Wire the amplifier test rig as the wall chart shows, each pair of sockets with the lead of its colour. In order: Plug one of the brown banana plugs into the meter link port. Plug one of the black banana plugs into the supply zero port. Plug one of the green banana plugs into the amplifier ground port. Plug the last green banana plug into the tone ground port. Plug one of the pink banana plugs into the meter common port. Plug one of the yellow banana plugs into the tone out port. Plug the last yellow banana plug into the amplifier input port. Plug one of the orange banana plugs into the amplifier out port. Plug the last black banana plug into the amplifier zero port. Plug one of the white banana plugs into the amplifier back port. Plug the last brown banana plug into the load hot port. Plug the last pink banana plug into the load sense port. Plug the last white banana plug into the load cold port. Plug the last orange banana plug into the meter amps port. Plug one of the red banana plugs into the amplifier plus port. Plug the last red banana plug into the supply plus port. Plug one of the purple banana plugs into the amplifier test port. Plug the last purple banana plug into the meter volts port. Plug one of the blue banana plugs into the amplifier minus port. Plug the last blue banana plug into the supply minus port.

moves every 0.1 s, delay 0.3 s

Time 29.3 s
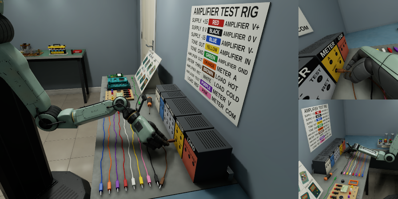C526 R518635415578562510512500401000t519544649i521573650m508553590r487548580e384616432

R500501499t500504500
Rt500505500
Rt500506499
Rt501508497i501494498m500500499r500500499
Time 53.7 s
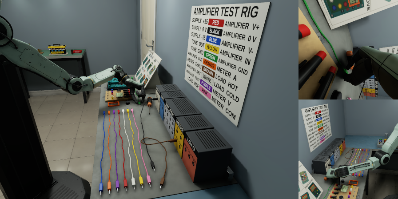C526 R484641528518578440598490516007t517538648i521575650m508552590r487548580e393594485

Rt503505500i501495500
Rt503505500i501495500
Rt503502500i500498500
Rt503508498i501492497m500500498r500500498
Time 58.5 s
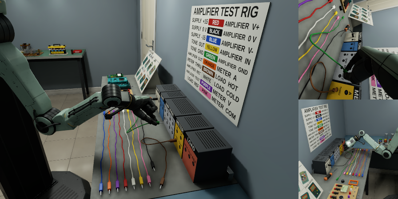C526 R506618431569572489518497598000t518541648i522567650m508554575r487552567e390614421

R509524521500487500500
R510520511500490500500
R507511505i503481492
R503504501500498500500
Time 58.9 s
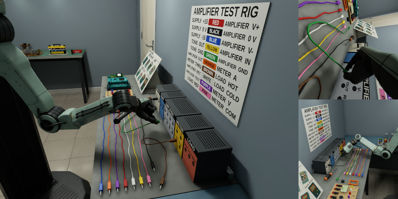C526 R508629449570571506492499600000t518542648i522567650m508554575r487552568e392613424

Rt503515495i502484494
Rt503510497i501491497r500500499
Rt503509497i501492497
hold
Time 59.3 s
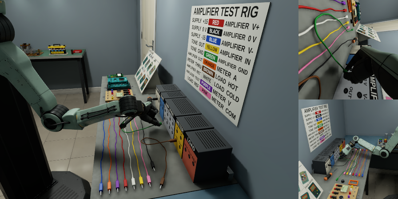C526 R510633451569571511485499599000t518542649i522567650m508554575r487552568e396611424

hold
hold
R505499501
R511498501
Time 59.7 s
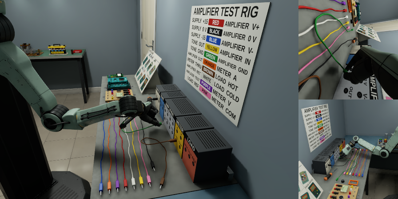C526 R510633451569571511485499599000t518542648i522567650m508554575r487552567e396611424

R512498501
R509499502500500501500
R507498502499501503500
R505497501499501504500
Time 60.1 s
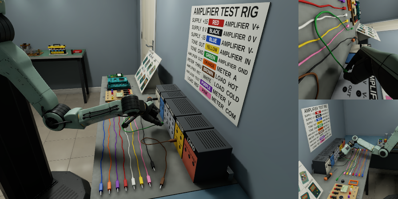C526 R513633452569571511485499599000t518542648i522567650m508554575r487552567e398610424

R504498500500501503500t502511497i502489497
Rt501513496i502488496r500500501
Rt501515495i502486495
R502500500t501517495i502484494
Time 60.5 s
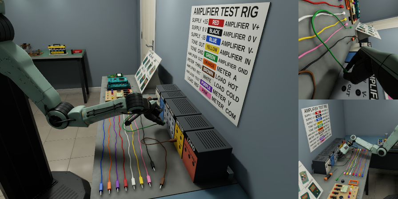C526 R515632452566574510486500599000t519541648i522567650m508554575r487552567e403608424

Rt502519494i503482493
Rt502520494
R504500501499500501500
R506500502499500502500
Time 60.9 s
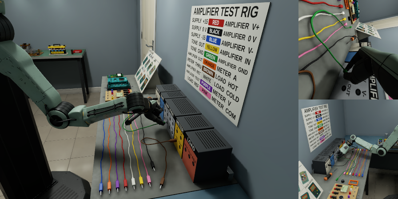C526 R515632452566575510486499599000t518542648i522567650m508554575r487552568e403607424

R507500502500500503500
R506500500500500503500
R505500500499500502500
R505501501
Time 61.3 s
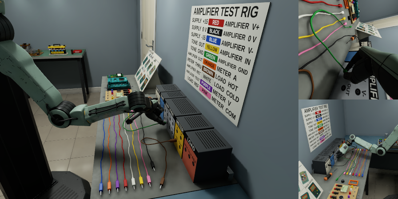C526 R517632453564576509486500599000t518542649i522567650m508554575r487552568e405606425

R506501503
R506501503
R506500502
R506501501t500517494i503484494
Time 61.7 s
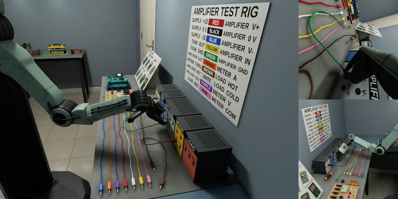C526 R517632453561578508486500599000t519542649i522567650m508554575r487552568e407605425

R506501500501500498500t500507498i501493498
R505501500501501497500t500499500i499500500
R504502501500501496500i500501500
R501502501500500496500t500499500i500501500
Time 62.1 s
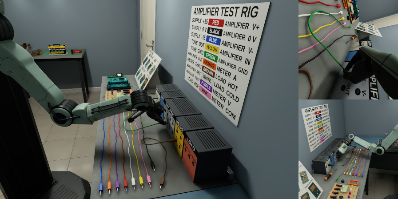C526 R517632453562578508486500599000t519542649i522567650m508554575r487552568e408604425

R498501500501500496500
R497500499501500496500t500499500i499502500
R493501498501500496500t500496499i499504499
R488503496500500496500t500502500i500499500m500499510r500497509
